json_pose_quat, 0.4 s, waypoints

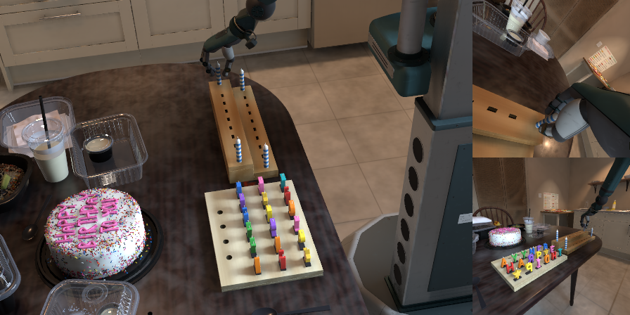R 292 561 97, 6 3 -100, 35 93 5, 20, tips 15 30 124, 21 65 126, 4 65 125. Base. Camera -1207 690 1016, 77 -8 -63, -15 -99 -6
{"arm": {"position": [0.292, 0.561, 0.097], "rotation": [0.026, 0.179, 0.983, 0.020], "gripper": 0.020, "thumb": [0.015, 0.030, 0.124], "index": [0.021, 0.065, 0.126], "middle": [0.004, 0.065, 0.125]}, "base": [0.000, 0.000, 0.000]}

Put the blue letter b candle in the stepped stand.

{"arm": {"position": [0.292, 0.562, 0.104], "gripper": 0.025, "thumb": [0.015, 0.027, 0.124], "index": [0.021, 0.067, 0.126], "middle": [0.004, 0.066, 0.125]}}
